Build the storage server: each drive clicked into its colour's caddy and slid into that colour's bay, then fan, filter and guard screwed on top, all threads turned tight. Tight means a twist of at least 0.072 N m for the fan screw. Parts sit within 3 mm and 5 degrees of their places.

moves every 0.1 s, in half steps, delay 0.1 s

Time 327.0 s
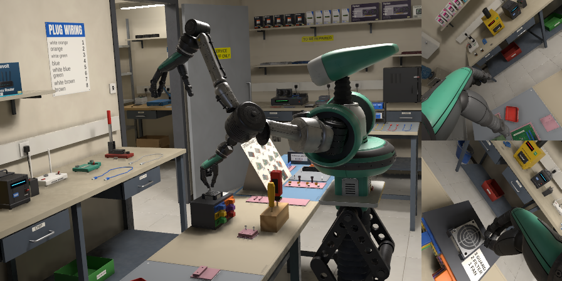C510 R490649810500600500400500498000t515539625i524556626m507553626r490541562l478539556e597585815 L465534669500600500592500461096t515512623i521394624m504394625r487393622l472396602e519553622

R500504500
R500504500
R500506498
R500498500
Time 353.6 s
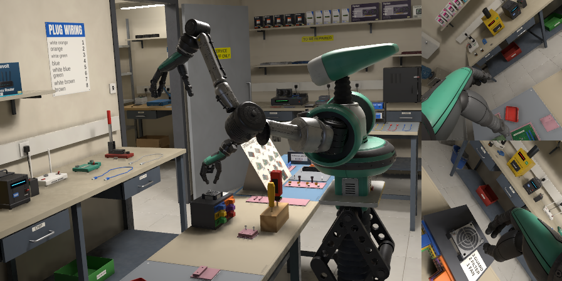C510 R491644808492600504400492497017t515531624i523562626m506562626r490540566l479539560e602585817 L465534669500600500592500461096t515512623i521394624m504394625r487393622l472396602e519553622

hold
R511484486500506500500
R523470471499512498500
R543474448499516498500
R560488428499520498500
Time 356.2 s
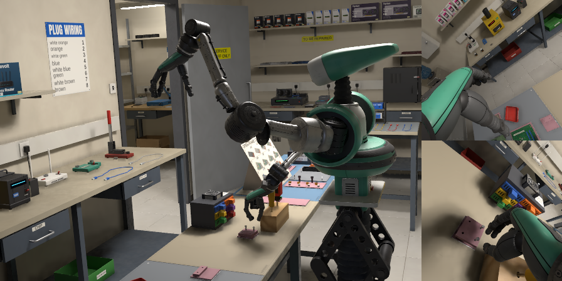C510 R534675761501600500413501550017t515531624i523562626m506562626r490540566l479539560e608602814 L465534669500600500592500461096t515512623i521394624m504394625r487393622l472396602e519553622

R503536513e502504499
R503528505
R500518502
R500510500
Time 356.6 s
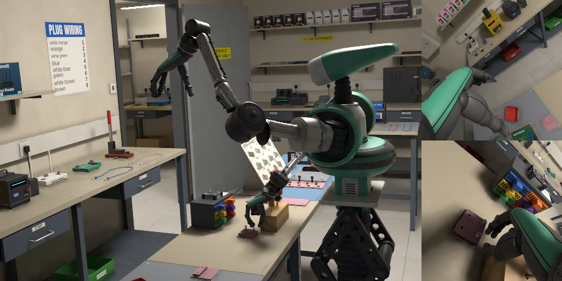C510 R535681763500600500413500550017t515531624i523562626m506562626r490540566l479539560e608603813 L465534669500600500592500461096t515512623i521394624m504394625r487393622l472396602e519553622

hold
hold
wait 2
R500502500
hold
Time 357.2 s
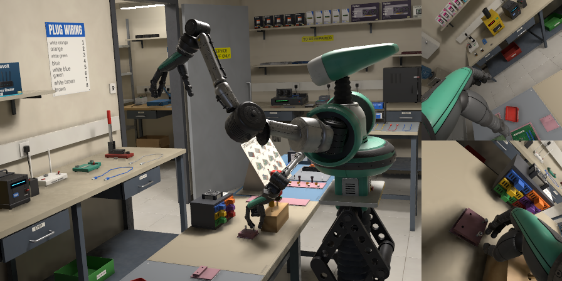C510 R535682763500600500413500550017t515531624i523562626m506562626r490540566l479539560e608603813 L465534669500600500592500461096t515512623i521394624m504394625r487393622l472396602e519553622

R500502500
R500502500
R500504500
R500504500
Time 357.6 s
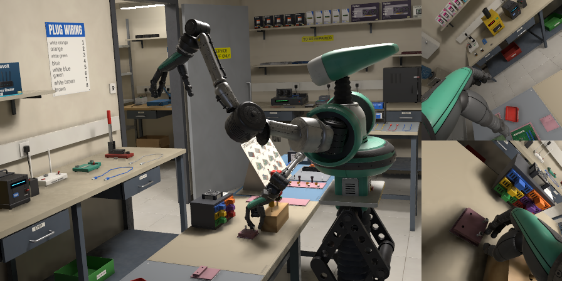C510 R535682763500600500413500550017t515531624i523562626m506562626r490540566l479539560e608604813 L465534669500600500592500461096t515512623i521394624m504394625r487393622l472396602e519553622

hold
R500502498
R500504498
hold
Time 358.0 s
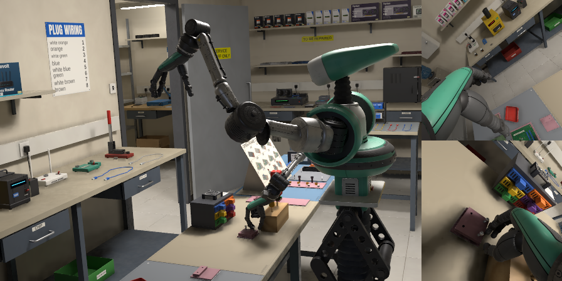C510 R535683763500600500413500550017t515531624i523562626m506562626r490540566l479539560e608604813 L466534669500600500592500461096t515512623i521394624m504394625r487393622l472396602e519553622

R500498500i501501500
hold
hold
hold
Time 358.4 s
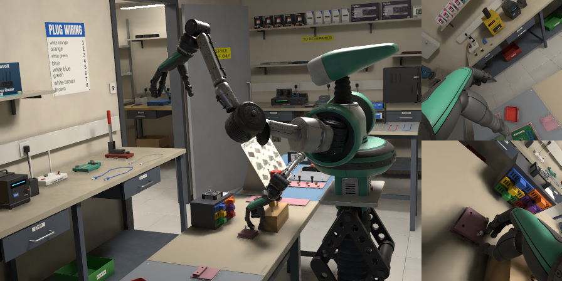C510 R535683763500600500413500550017t515531624i524563625m506562626r490540566l479539560e608604813 L465534669500600500592500461096t515512623i521394624m504394625r487393622l472396602e519553622

hold
hold
hold
R500492498500502502500t500505500i500495500m500494500
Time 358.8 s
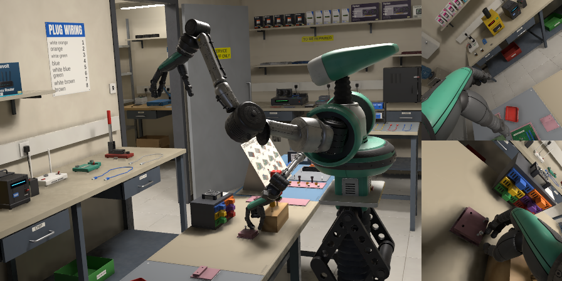C510 R535683763500600500413500550017t515531624i524563625m506562626r490540566l479539560e608604813 L466534669500600500592500461096t515512623i521394624m504394625r487393622l472396602e519553622

R500486498
R500490500502502500500t500505500i500494500m500494500
Rt500505500i500494500m500494500
Rt500504500i500494500m500494500
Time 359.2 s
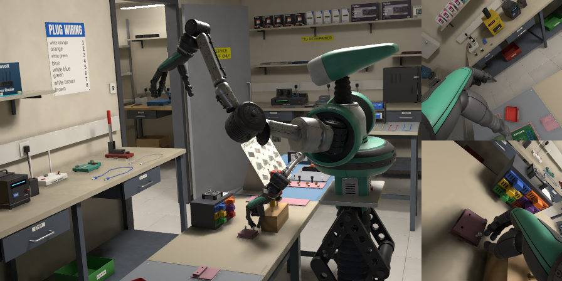C510 R535681763500600500414499551004t515537624i524556626m506555626r490540566l479539560e608604813 L466534669500600500592500461096t515512623i521394624m504394625r487393622l472396602e519553622

Rt500504500i500494500
Rt500505500
Rt500503499i499497499m500498499r500500499l500500499
Rt500503499i499497499r500501498l500500498
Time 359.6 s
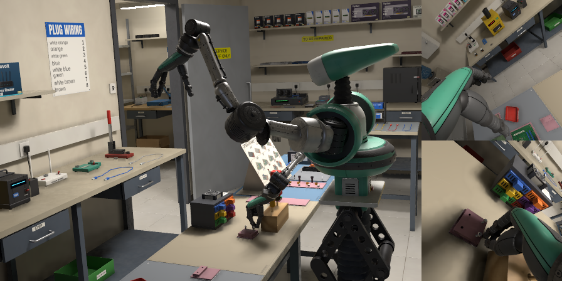C510 R535681763500600500414499551000t515541624i524551626m507551626r490540566l479539559e608604813 L465534669500600500592500461096t515512623i521394624m504394625r487393622l472396602e519553622

Ri499498499
Rt500503499r500500498
Rr500500498l500500499
hold
Rl500500499
R502496500
R502486500t501500500i500502500m500501500
R499474496t500494500i501508500m500507500r500500502l501500502
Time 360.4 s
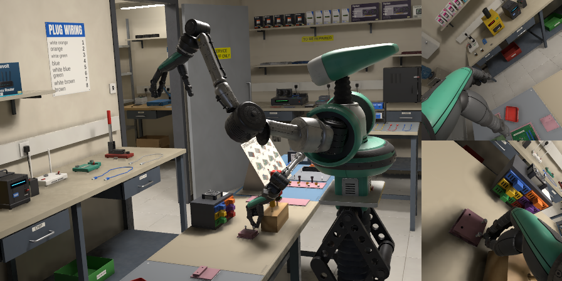C510 R535681763500600501414499551000t515541624i524550625m507551626r490540563l478539557e608603813 L465534669500600500592500461096t515512623i521394624m504394625r487393622l472396602e519553622

R494474482500498500500t500490500i501511500m500511500
R489484469i500510500m500510500r500500502l500500502
R489504469498498500500r500500502
R493520478498498500500l500500501
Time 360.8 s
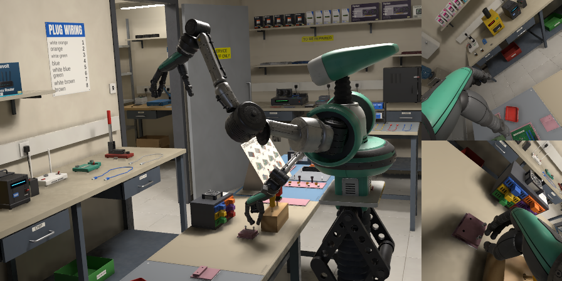C510 R533676759500600500413499550015t515532624i524561625m507562626r490540565l479539559e605604811 L466534669500600500592500461096t515512623i521394624m504394625r487393622l472396602e519553622

R498524489500498500500
R501520496
hold
R500504500
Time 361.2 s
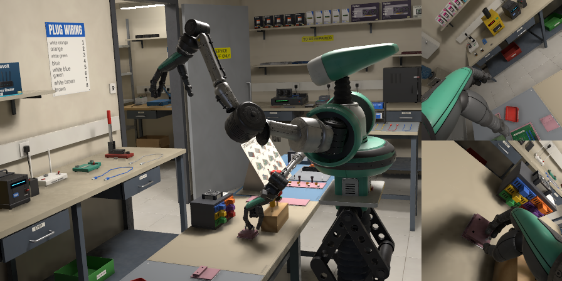C510 R533681756500600500413500549017t515531624i524563625m507563626r490540566l479539560e604607810 L465534669500600500592500461096t515512623i521394624m504394625r487393622l472396602e519553622

R500500500
hold
hold
hold
R500500500
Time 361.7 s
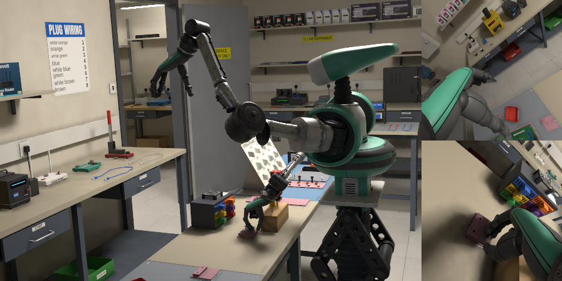C510 R533681756500600500413500549017t515531624i524563625m507563626r490540566l479539560e604607810 L465534669500600500592500461096t515512623i521394624m504394625r487393622l472396602e519553622

R500502500
R500504500
R500504500
R500500500
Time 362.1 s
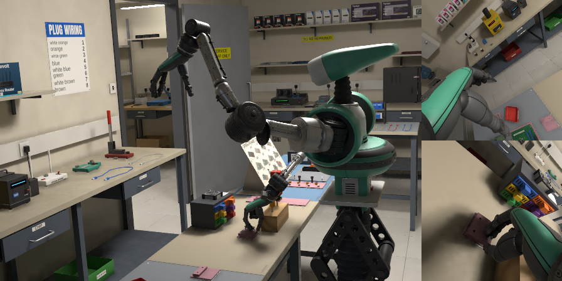C510 R533682756499600500413499549017t515531624i524562625m507562625r490540566l479539560e604607810 L466534669500600500592500461096t515512623i521394624m504394625r487393622l472396602e519553622

hold
hold
hold
Rm499501500
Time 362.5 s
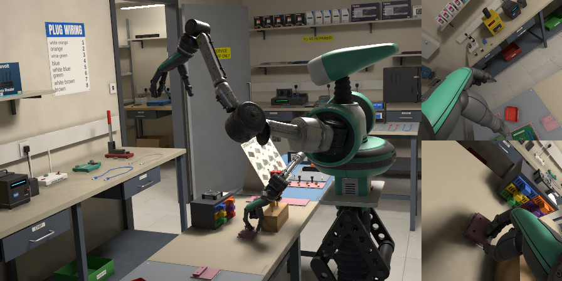C510 R533682756500600500413500549017t515531624i524562625m506563625r490540566l479539560e604607810 L466534669500600500592500461096t515512623i521394624m504394625r487393622l472396602e519553622

hold
Rt500502500i500499500m500498500
R500494500t500505500i500496500m500495500
R502488500
R500488502t500504500i500495500m500495500
Rt500504500i500495500m500495500
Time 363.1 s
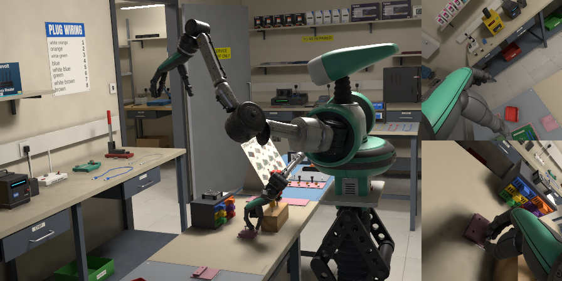C510 R533680757500600500413500549008t515536624i524558625m506558625r490540566l479539560e605606810 L465534669500600500592500461096t515512623i521394624m504394625r487393622l472396602e519553622

R500498500t500504500i500495500m500495500
Rt500504500i500495500m500495500
Rt500501500i500498500m500499500
Rt500503499i499499499m500499499r500500498l500500499
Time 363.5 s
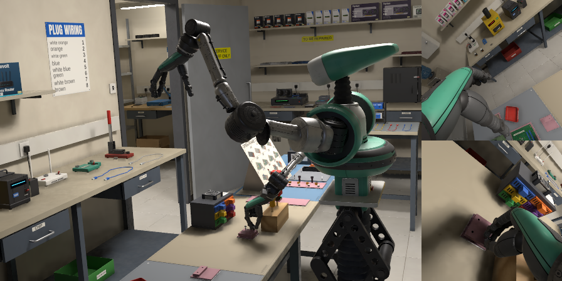C510 R533680757500600500413500549001t515538625i524554626m506553626r490540566l479539560e604606810 L465534669500600500592500461096t515512623i521394624m504394625r487393622l472396602e519553622

Rm500500499l500500498
Rt500505499i499497499m500497499r500500497
Rl500500498
hold
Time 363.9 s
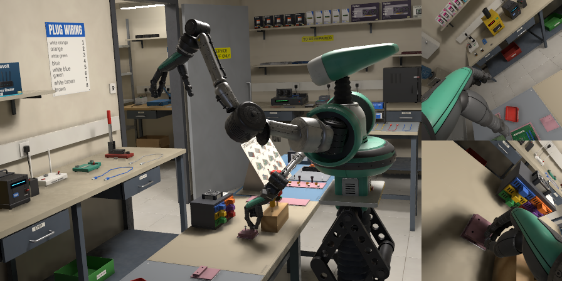C510 R533680757500600500413500549000t515538625i524554626m506553626r490540563l478539558e604606810 L465534669500600500592500461096t515512623i521394624m504394625r487393622l472396602e519553622

hold
R500494500
R500486500
R500470500
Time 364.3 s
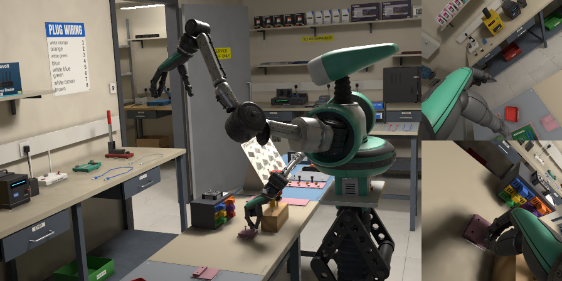C510 R533679757500600500413500549000t515538625i524554626m506553626r490540563l478539557e605606810 L465534669500600500592500461096t515512623i521394624m504394625r487393622l472396602e519553622

R500452500
R500428500
R498408500e496464516
R493392503500500498500e490456516
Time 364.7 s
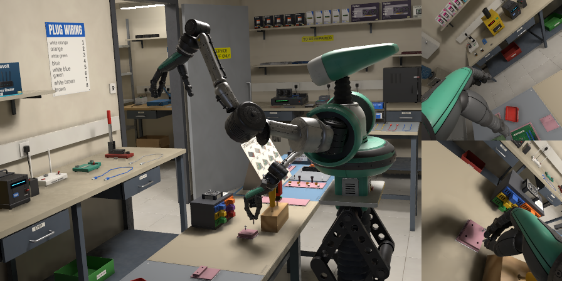C510 R533665757499600500413499549000t515538625i524554626m506553626r490540563l478539557e605601813 L466534669500600500592500461096t515512623i521394624m504394625r487393622l472396602e519553622

R483384510e488454516
R457402527e485458511
R426426544e480464506
R402458557e474474498
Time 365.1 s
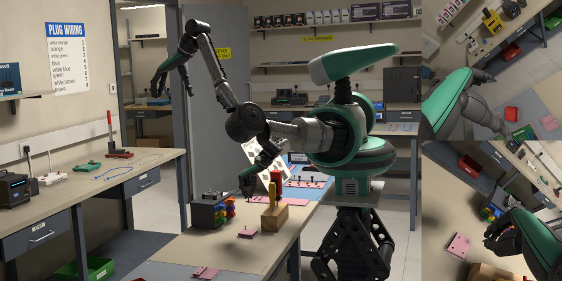C510 R524644762500600500413500549000t515538625i524554626m506553626r490540563l478539557e602592815 L466534669500600500592500461096t515512623i521394624m504394625r487393622l472396602e519553622

R394484566e469486491
R392498569e464494486
R392500567e459496480
R399500563500498502500e458496478
